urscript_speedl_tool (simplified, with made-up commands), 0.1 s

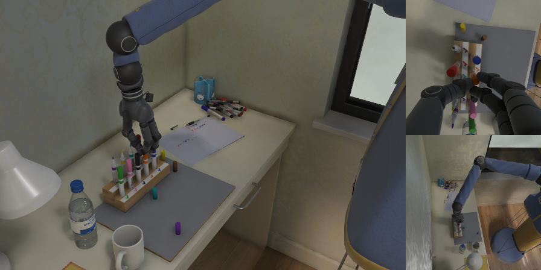R -165 764 1061, 10 99 -1, 84 -9 -53, 0, tips 0 -12 176, 15 15 179, -15 2 174. Base. Camera 922, 2 56 83, 100 -3 0

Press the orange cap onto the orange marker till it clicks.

speedl(in_tool([0.000, 0.000, 0.000, 0.00, 0.00, 0.00]), a=5)
rq_move(255)
set_thumb([0.000, 0.000, 0.000])
set_index([0.000, 0.000, 0.000])
set_middle([0.000, 0.000, 0.000])
set_base([0.000, 0.000, 0.00])
